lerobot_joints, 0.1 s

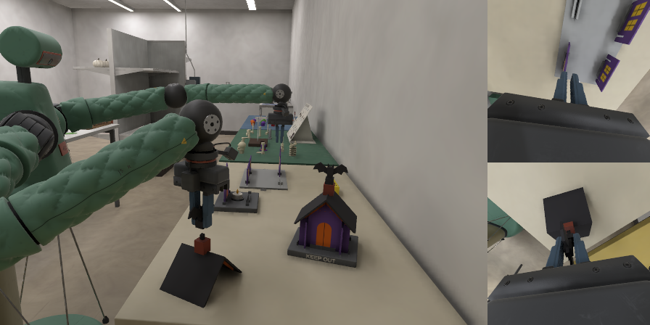R joints -38 75 59 119 89 -113 -20, 476 -673 145, 0 0 -100, 61 -79 0, 19. L joints 102 11 -99 49 -77 92 -79, 1028 34 173, 0 -1 -100, -90 44 0, 8. Torso joints 551. Camera 306 -1328 435, 36 90 -24, 93 -37 2
{"right_j1.pos": -37.9, "right_j2.pos": 75.0, "right_j3.pos": 59.3, "right_j4.pos": 119.5, "right_j5.pos": 88.9, "right_j6.pos": -112.8, "right_j7.pos": -19.9, "right_grip.pos": 18, "left_j1.pos": 101.5, "left_j2.pos": 11.1, "left_j3.pos": -99.3, "left_j4.pos": 48.6, "left_j5.pos": -76.6, "left_j6.pos": 91.7, "left_j7.pos": -79.4, "left_grip.pos": 8, "t1.pos": 550.7}

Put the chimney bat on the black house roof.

{"right_j1.pos": -38.2, "right_j2.pos": 74.8, "right_j3.pos": 59.5, "right_j4.pos": 119.5, "right_j5.pos": 88.9, "right_j6.pos": -112.8, "right_j7.pos": -20.5, "right_grip.pos": 9, "left_j1.pos": 100.6, "left_j2.pos": 10.3, "left_j3.pos": -99.7, "left_j4.pos": 45.2, "left_j5.pos": -77.3, "left_j6.pos": 91.1, "left_j7.pos": -82.0, "left_grip.pos": 8, "t1.pos": 551.3}
